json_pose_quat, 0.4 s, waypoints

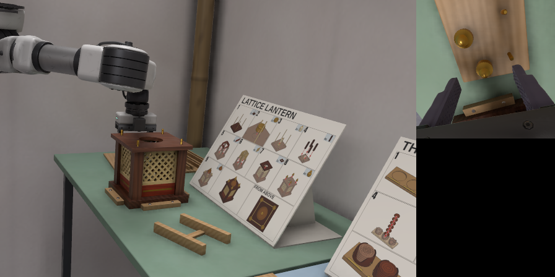R 614 41 66, -1 0 -100, 100 -9 -1, 68. Base. Camera 160 -1197 420, 48 85 -22, 88 -47 9
{"arm": {"position": [0.614, 0.041, 0.066], "rotation": [0.002, -0.737, -0.676, 0.002], "gripper": 0.068}, "base": [0.000, 0.000, 0.000]}

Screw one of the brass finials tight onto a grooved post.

{"arm": {"position": [0.610, 0.039, 0.024], "rotation": [0.002, -0.738, -0.675, 0.001], "gripper": 0.042}}
